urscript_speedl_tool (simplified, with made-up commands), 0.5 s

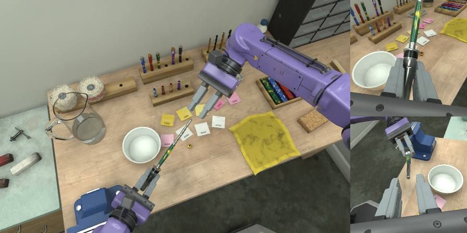R 52 540 287, -56 52 -65, -76 0 65, 27. L -80 660 136, 41 39 83, 82 24 -52, 19. Camera 818, -2 89 45, 100 2 0

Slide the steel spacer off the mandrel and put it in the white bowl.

right: speedl(in_tool([-0.002, 0.000, 0.103, 0.00, 0.00, 0.00]), a=5)
right: rq_move(191)
left: speedl(in_tool([0.000, 0.000, 0.000, 0.00, 0.00, 0.00]), a=5)
left: rq_move(254)
